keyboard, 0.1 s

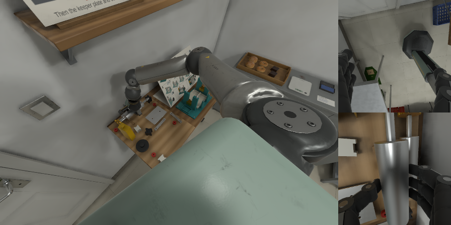R -229 656 450, -24 95 19, -75 -31 59, 37, tips 0 -27 144, 23 27 146, 0 27 146, -23 27 147. L -520 189 -152, 2 100 1, 81 -2 59, 126, tips 0 76 145, 23 -74 147, 0 -74 147, -23 -74 147. Base. Head -36 56. Camera 766, 0 83 55, 100 0 0

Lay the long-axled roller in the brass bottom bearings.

R> d6 r21 w1 x15
